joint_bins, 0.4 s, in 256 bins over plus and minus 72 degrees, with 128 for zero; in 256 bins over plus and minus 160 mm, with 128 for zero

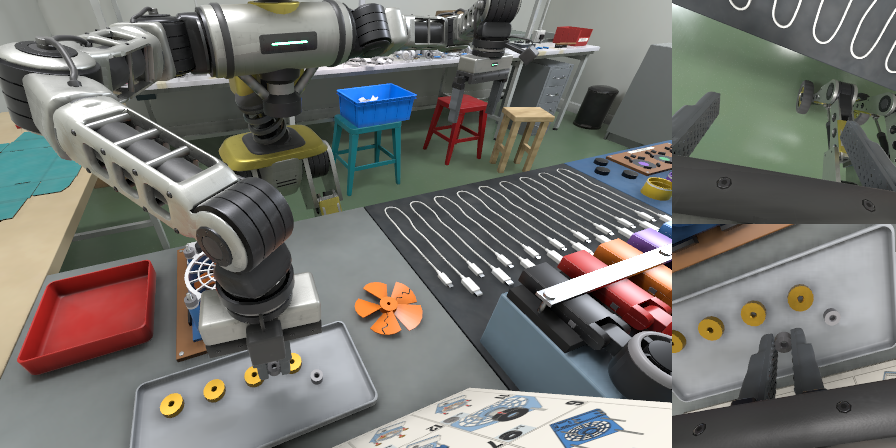R joints 92 30 -106 62 -82 78 44, 571 -226 857, 0 0 -100, 23 97 0, 14. L joints 124 100 -107 132 -83 106 -146, 267 382 973, 0 0 -100, 0 -100 0, 110. Torso joints 369. Base. Camera 789 -259 1223, -70 38 -60, 47 88 0

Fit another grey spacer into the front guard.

144 147 127 176 128 134 155 0 128 128 129 128 129 129 128 255 126 128 128 128
